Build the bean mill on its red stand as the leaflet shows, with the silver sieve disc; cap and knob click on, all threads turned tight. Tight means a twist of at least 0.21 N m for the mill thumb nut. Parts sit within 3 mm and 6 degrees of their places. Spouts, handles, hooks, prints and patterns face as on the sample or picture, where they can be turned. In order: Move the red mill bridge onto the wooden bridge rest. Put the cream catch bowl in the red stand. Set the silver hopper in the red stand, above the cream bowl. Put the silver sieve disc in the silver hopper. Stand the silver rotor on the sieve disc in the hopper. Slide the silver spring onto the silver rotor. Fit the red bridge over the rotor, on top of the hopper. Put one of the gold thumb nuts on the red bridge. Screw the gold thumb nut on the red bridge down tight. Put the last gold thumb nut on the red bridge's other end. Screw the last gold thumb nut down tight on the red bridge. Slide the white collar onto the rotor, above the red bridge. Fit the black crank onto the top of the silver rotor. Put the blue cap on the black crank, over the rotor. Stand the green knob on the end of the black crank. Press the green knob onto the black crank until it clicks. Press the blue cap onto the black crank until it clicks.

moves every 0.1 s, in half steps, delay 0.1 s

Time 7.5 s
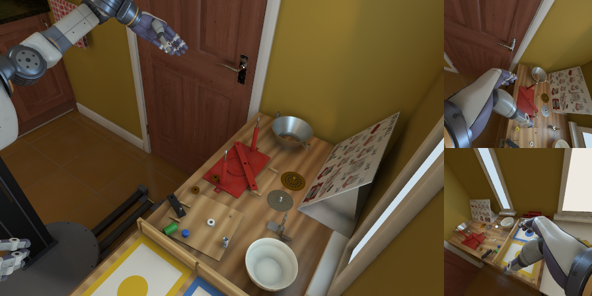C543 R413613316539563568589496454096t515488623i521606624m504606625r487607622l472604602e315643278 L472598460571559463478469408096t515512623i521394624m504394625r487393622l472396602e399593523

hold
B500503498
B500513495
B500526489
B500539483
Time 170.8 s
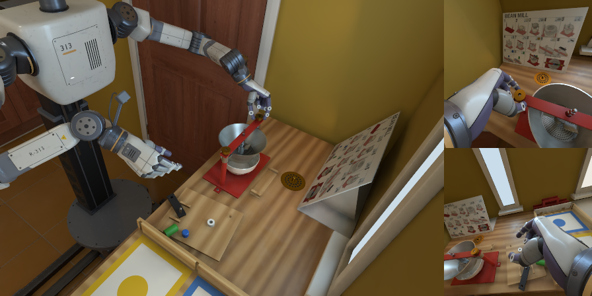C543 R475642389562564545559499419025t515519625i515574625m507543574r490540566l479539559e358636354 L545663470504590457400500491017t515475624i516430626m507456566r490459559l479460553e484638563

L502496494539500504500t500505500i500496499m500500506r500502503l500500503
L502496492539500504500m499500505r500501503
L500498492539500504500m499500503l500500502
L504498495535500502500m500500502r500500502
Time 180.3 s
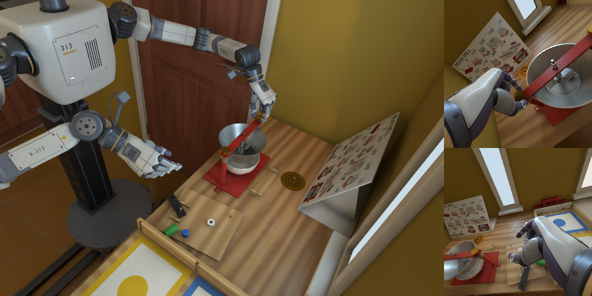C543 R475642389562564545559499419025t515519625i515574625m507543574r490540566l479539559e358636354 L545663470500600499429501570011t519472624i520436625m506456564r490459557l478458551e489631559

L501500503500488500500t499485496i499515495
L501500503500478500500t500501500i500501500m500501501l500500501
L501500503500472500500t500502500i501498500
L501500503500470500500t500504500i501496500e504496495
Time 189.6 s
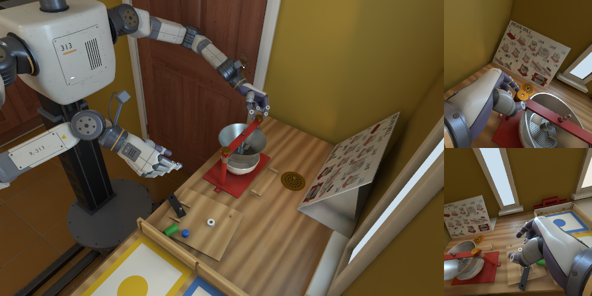C543 R475641389562564545559499419025t515519625i515574625m507543574r490540566l479539559e358636354 L546664473506557418400500493010t514472624i515438624m507456567r490460559l479461554e473638579

L503502490500536500500
L503502490500534500500t506463482m500500497
L504500489500532500500i507534482m500499498r499499499l500499499
L504500487500534500500
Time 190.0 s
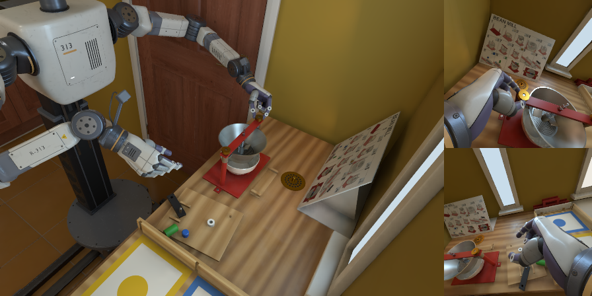C543 R475641389562564545559499419025t515519625i515574625m507543574r490540566l479539559e358636354 L546664473485558420402500518009t516471624i516439624m507456564r490459557l479460552e478628580

L502500486499538502500
L501498484497540501500t503461481i506532483m500499499r500498499l500499499
L497498482497544501500i506530485
L492498479498542499500t509472487i506530484
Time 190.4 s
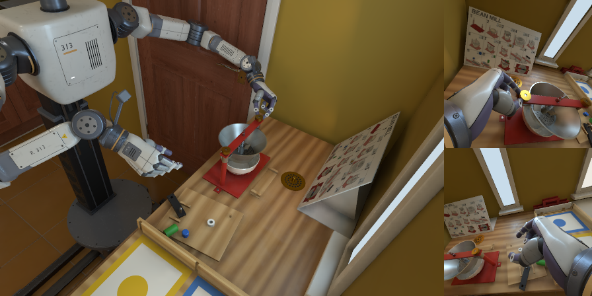C543 R476641390562564545559499419025t515519625i515574625m507543574r490540566l479539559e358636354 L548664474468558425408500539001t511464621i516441623m507455563r490458556l478459551e479632576

L490498478498528499500
Lt507471486
hold
hold
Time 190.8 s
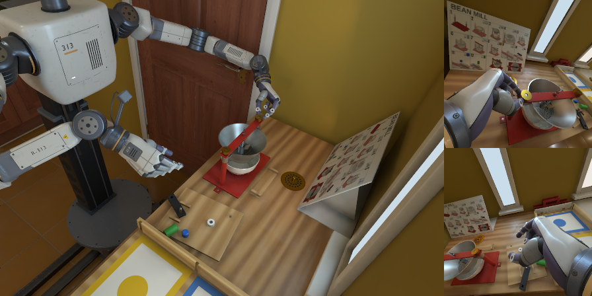C543 R476642389562565545559499419025t515519625i515574625m507543574r490540566l479539559e358636354 L548664474458557430414501551001t513465622i516442623m507455562r490457556l478458551e482636569

hold
L491496489499506502500t506473487i505526486m500501501r500500501l500500501
L497496497t504489496i502511495m499499503r500501502l500500503
L499496497t503509502i500491501m499501509r500501505l501502506
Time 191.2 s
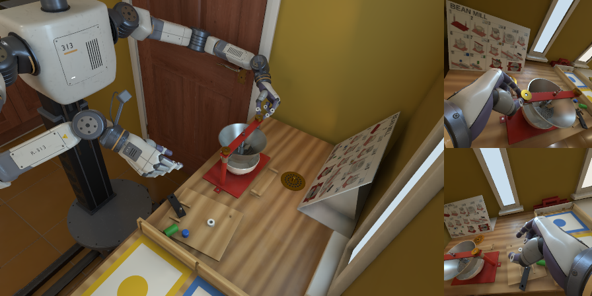C543 R476642389562564545559499419025t515519625i515574625m507543574r490540566l479539559e358636354 L548664474457557430415500552001t513465622i516442623m507455563r490457557l478458552e482636569

Lt502516502i499484502m500501507r500502505l501502507
Lt503518502i499481502l500501503
L496502499i499490501m500500502r500500502l500500502
Lt500504500m500500504r500500502l500500501
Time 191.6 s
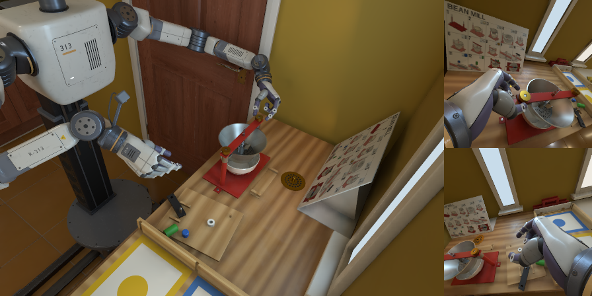C543 R475642389562564545559499419025t515519625i515574625m507543574r490540566l479539559e358636354 L548664474456557430415500553024t515480624i515426625m507456570r490459562l478460557e482637568

R508516496499500502500t500505499i500496499 L501492504t500499500i500501500r500500502l501501502
R518544491496500505500t502519496i502483496m500500498r500501498l500500498 L507476511r500500502l501500501
R530574484496500507500t501508499i501493499m499500500r500501500l500499500 L505458518501496498500r500500502l501500501
R540594479495502509500t502519495i502483496m500500498r500501498l500500498 L495448522503488499500
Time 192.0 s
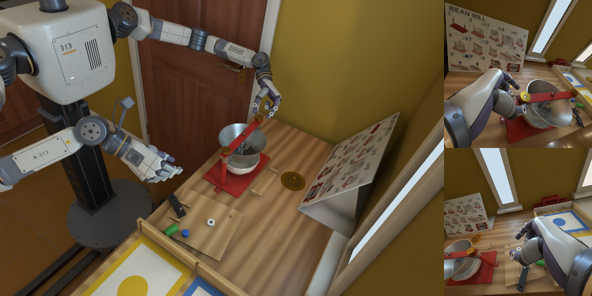C543 R478647388561566544559499419009t516530623i516564623m507543573r490540565l479539558e359637355 L549661475456557430415500553025t515481624i515425625m506456574r490459564l479461559e482636569

R545604476493502510500t499491502i498509502m500500502r500500502l500500501e528530517 L480446519504480499500r500501501
R545604476491500510500t499489502e532528518 L466450515507472498500r500501501
R543604476493500508500e533528521 L455458509507468498500
R543606478493502510500i500504501e536532526 L451460508507468498500
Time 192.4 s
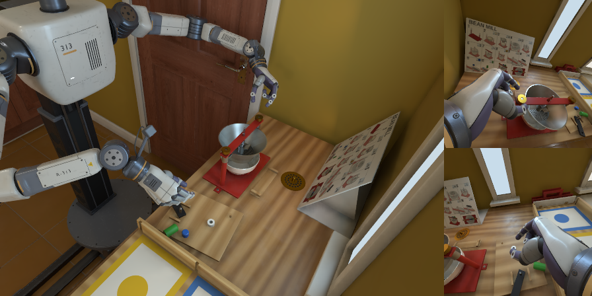C543 R486668383556572541559500419017t515525624i515570625m507543574r490540566l478539559e364644359 L545651479469560427408500539025t515481624i515426625m506456574r490460566l479461560e479627579

R543604476493502510500e542530528 L455462505505470497500
R544604478493502510500e545528531 L461464505505472497500
R540594485494502506500e543526530 L472474504503478499500
R534572498494500505500 L484482503502486501500
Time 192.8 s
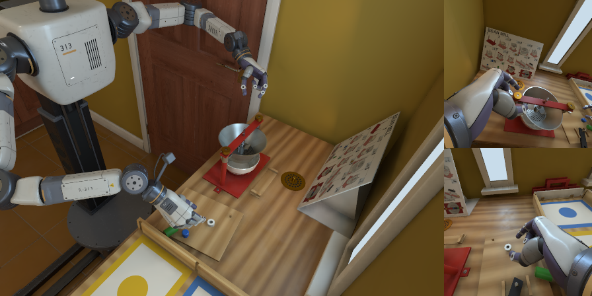C543 R495689378551578537559500419021t515522624i515572625m506543574r490540566l478539559e373649364 L536643480485564425402501520025t515481624i515426625m506456574r490460566l479461560e473615588

R525546506 L493492502
R517522507 L497496501500498500500
R507510504500502500500 L500500500
R502504501
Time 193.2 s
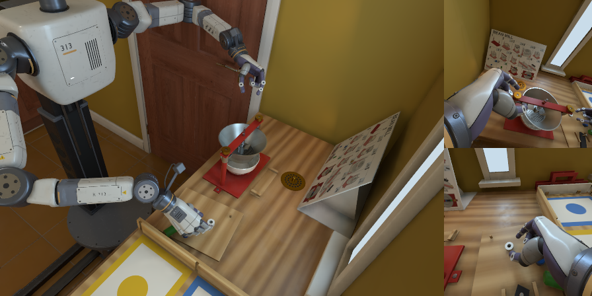C543 R500698379550579536559500419021t515522624i515572625m506543574r490540566l478539559e379653368 L535642480489564424401501515025t515481624i515426625m506456574r490460566l479461560e471612590

hold
hold
R500498500
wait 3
L499498496
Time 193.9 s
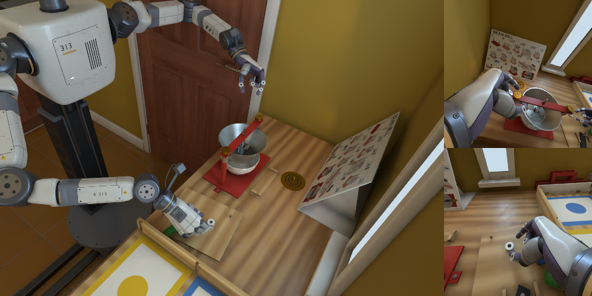C543 R500698379550579536558500419021t515522624i515572625m506543574r490540566l478539559e379653369 L535642480489564424401501515025t515481624i515426625m506456574r490460566l479461560e471613590

L497498495
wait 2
L500500500
hold
R502504501
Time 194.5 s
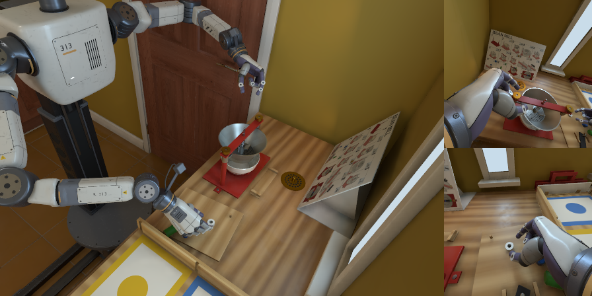C543 R500698379550579536558500419021t515522624i515572625m506543574r490540566l478539559e379653369 L535642479489564424401501515025t515481624i515426625m506456574r490460566l479461560e471613590

R507516504
R514526509
R515528511
R515524511i500499500
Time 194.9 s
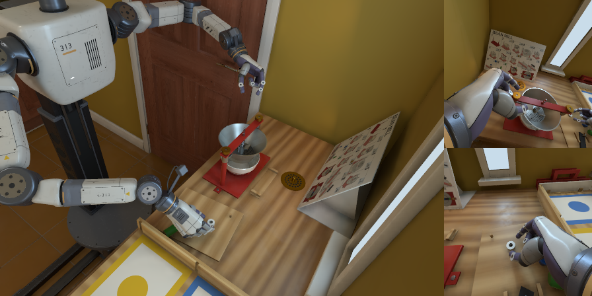C543 R501702379550579536559500419021t515522624i515572625m506543574r490540566l478539559e380654370 L535641479489564424401501515025t515481624i515426625m506456574r490460566l479461560e471613590

R512520508t500505499i500495499m500500499r500500499
R508514507t500502500i500498500m499500500r500499500
Rt500504500i500496500m500500499r500500499
Rt500507499i500493499m500500497r500500497l501500498
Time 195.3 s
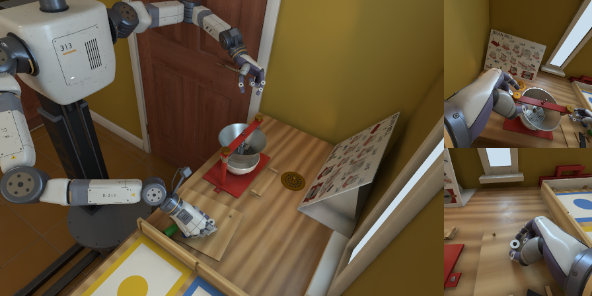C543 R504705381550579536559500419017t516525624i515569625m506543574r490540566l478539559e383656373 L535641479489564424401501515025t515481624i515426625m506456574r490460566l479461560e471613590

Rt500510498i501489497
Rt500510498i501490497m500500497r500500497l501501497
Rm500500497r500500497
Ri501494499m500500497r500500497l501500498
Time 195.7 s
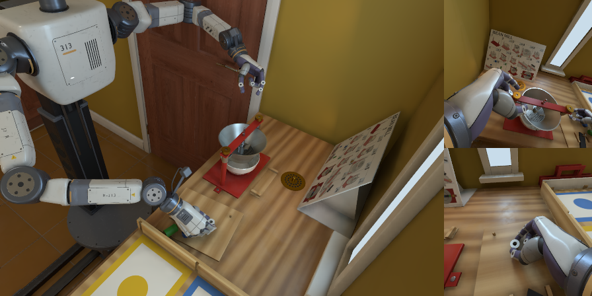C543 R504705381550579536559500419009t516529623i516563624m506543570r490540563l479540557e383656373 L535641479489564424401501515025t515481624i515426625m506456574r490460566l479461560e471613590

Rt500508498i501493499m500500497r500500497l500500498
Rm500500497r500500497l500500498
Rt500509498i501492498m500500497l500500498
Rm500500497r500501498l500501498
R501500498
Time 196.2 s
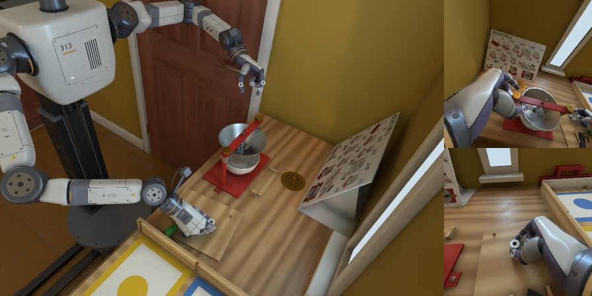C543 R504705381550579536559500419009t516529623i516563625m507543566r490540559l479540554e383656373 L535641479489564424401501515025t515481624i515426625m506456574r490460566l479461560e471613590

R501490498
R504476501m500501499r499501499l500501498
R513452512500498500500t499505499i500495499
R525438529500494500500t500503500i500498500m500501500r499501500l500501500e525474493
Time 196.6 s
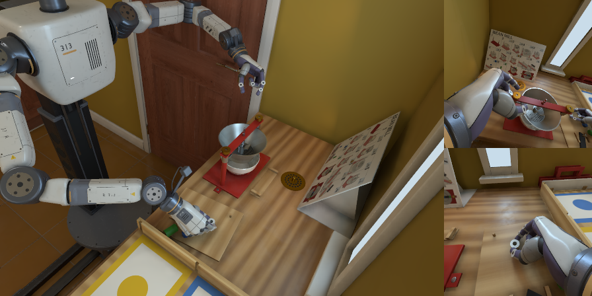C543 R504703381550579536558500419009t516530623i516563625m507544564r490541557l478541552e383656373 L535642479489564424401501515025t515481624i515426625m506456574r490460566l479461560e471613590

R543432551500488500500m500500502r500501501l500499502e544468501
R555436567500486500500r500500502e557468511
R557436574500484500500t501504499i501494498m500500502l501499502
R553432573500482500500
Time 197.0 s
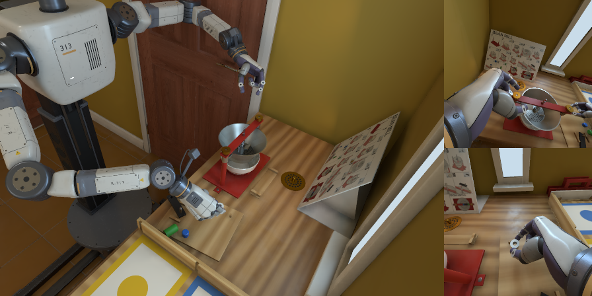C543 R511690390548579539564500423010t515530624i515565625m507544565r490542558l478541553e391650373 L535641479489564424401501515025t515481624i515426625m506456574r490460566l479461560e471613590

R547426571500480500500
R543424570500480500500t500505499i500496499m500500501
R544422572500480500500
R543424572500482500500e555452525
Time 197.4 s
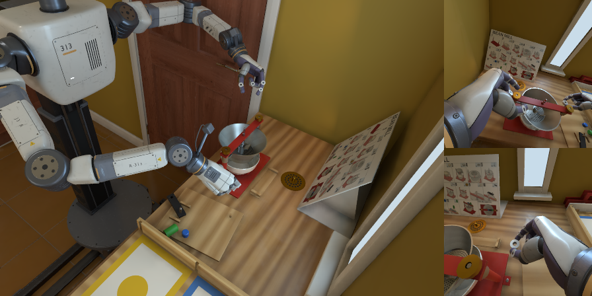C543 R521676405542579545573500432010t516529624i516563625m507544566r490542559l479541554e402644377 L535641479489564424401501515025t515481624i515426625m506456574r490460566l479461560e471613590

R539426575500482500500e552452529
R531430581500484500500e549458532
R518442589500490500500e541472536
R508450597501494498500e535482536
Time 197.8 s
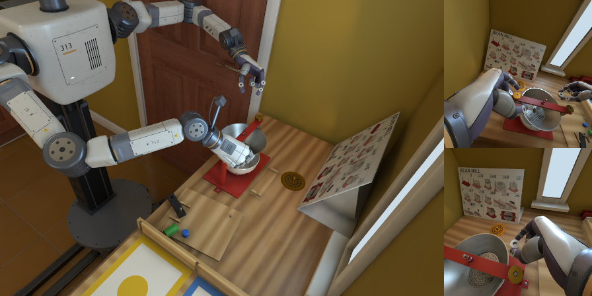C543 R529661420536579550581500442010t515529624i515564625m507544566r490542559l479541554e413634383 L535642479489564424401501515025t515481624i515426625m506456574r490460566l479461560e471613590

R497456604e532486537
R493468596e529490536
R493490569
R498510541
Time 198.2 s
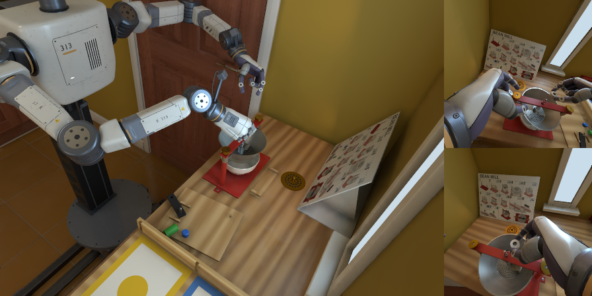C543 R529652440535579551583499444010t515529624i515564625m507544566r490542559l479541554e420631390 L535642479489564424401501515025t515481624i515426625m506456574r490460566l479461560e471613590

R498516518
R500508508
R499502504
L500500500
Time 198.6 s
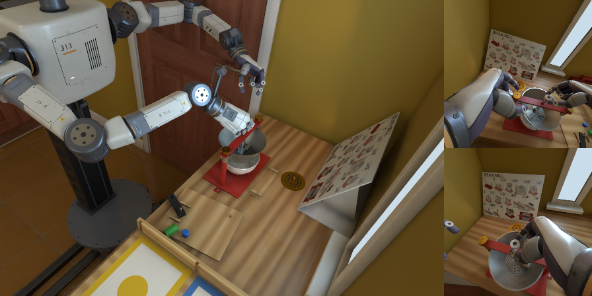C543 R529654446535579551583499444010t515529624i515564625m507544566r490542559l479541554e421633393 L535642479489564424401501516025t515481624i515426625m506456574r490460566l479461560e471613590

hold
hold
R501506496501500503500
R501512496503500503500
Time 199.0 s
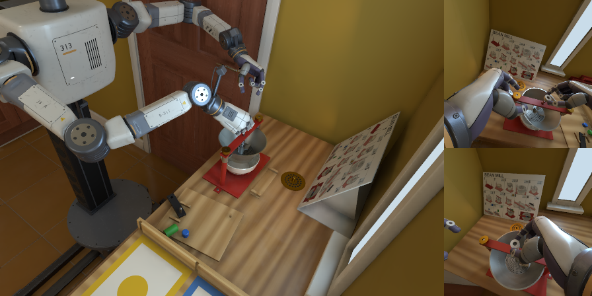C543 R529654446535579551583499444010t515529624i515564625m507544566r490542559l479541554e421633393 L535642479489564424401501515025t515481624i515426625m506456574r490460566l479461560e471613590

R501514498
R501510498
R501506498
hold
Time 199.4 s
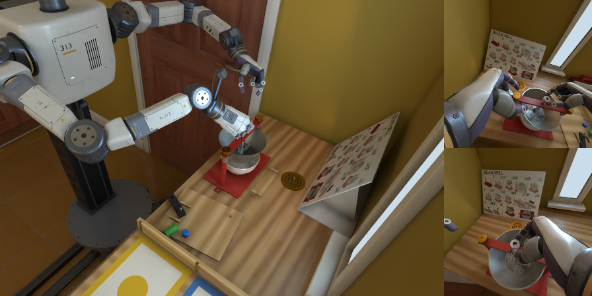C543 R529656446534578552583501444010t515529624i515564625m507544566r490542559l479541554e421634393 L535642479489564424401501515025t515481624i515426625m506456574r490460566l479461560e471613590

hold
hold
R501502498505500506500
R503504497507500511500
R503504497510500514500e509486505
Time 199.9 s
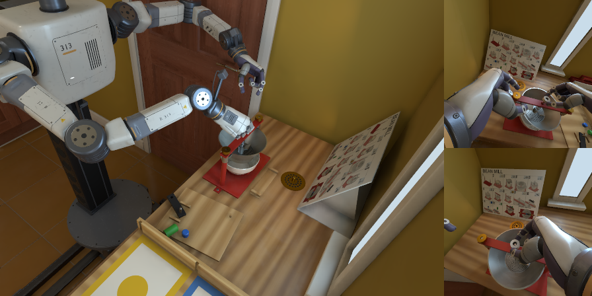C543 R529657446532578553583504444010t515529624i515564625m507544566r490542559l479541554e421634393 L535642479489564424401501515025t515481624i515426625m506456574r490460566l479461560e471613590

R503504497510500514500e510478501
R503506499507500511500
R501508498t501505499e505484497
R499506502501500503500
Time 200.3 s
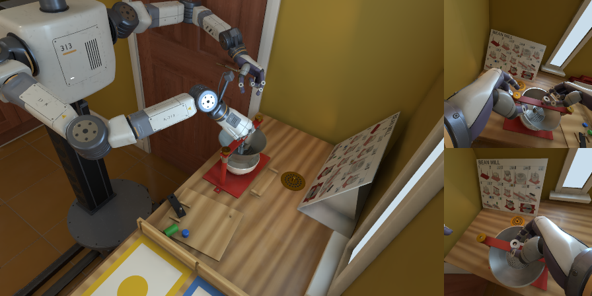C543 R529658445526577558582514444010t515529624i515564625m507544566r490542559l479541554e422631394 L535642479489564424401501515025t515481624i515426625m506456574r490460566l479461560e471613590

R498502499
R497502503500500500500
R496504501497500497500
R497504501494500492500
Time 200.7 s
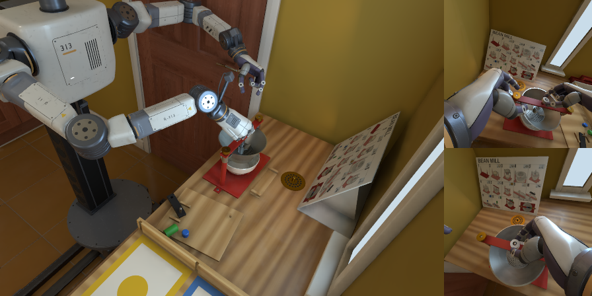C543 R529658446526577558582514444010t516530624i515564625m507544566r490542559l479541554e423630393 L535642479489564424401501515025t515481624i515426625m506456574r490460566l479461560e471613590

R497504501492500487500
R497502501492500485500
R497502501492500487500
R500500500494500492500
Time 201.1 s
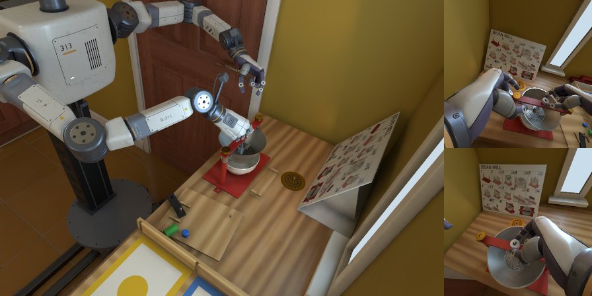C543 R529659446533578554583504444010t516530624i515564625m507544566r490542559l479541554e421631392 L535642479489564424401501515025t515481624i515426625m506456574r490460566l479461560e471613590

hold
hold
hold
R500506500
R500512500501500498500
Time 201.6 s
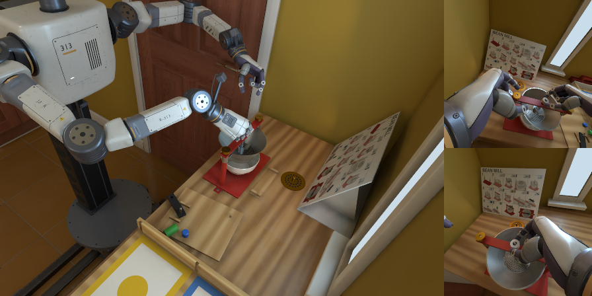C543 R529659446534578552583501444010t516530624i515564625m507544566r490542559l479541554e421632392 L535642479489564424401501515025t515481624i515426625m506456574r490460566l479461560e471613590

R500516500
R500516500
R500514500
R500514500
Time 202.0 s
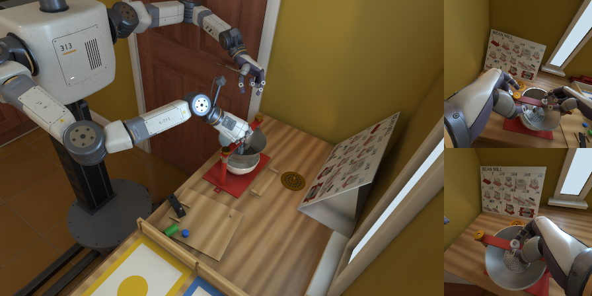C543 R529662446535578552583501444010t516530624i515564625m507544566r490542559l479541554e420634392 L535642479489564424401501515025t515481624i515426625m506456574r490460566l479461560e471613590

hold
R500504500
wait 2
Rt500502500i500498500
R500498500t499500500i500499500
Rt500498500i500502500
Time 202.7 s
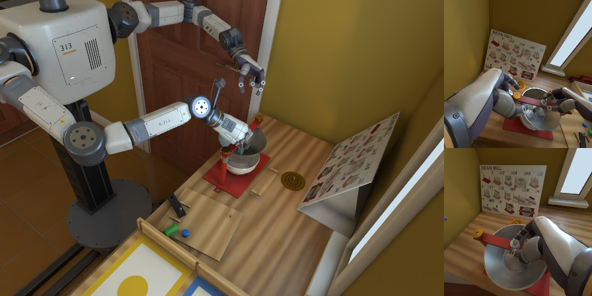C543 R529664446535578552583501444010t516529624i515565625m507544566r490542559l479541554e420635392 L535642479489564424401501515025t515481624i515426625m506456574r490460566l479461560e471613590

Rt500496500i500504500
Ri500503500
Rt500497500m500500502r500500502l500500501
Ri500501500r500500503l500500503
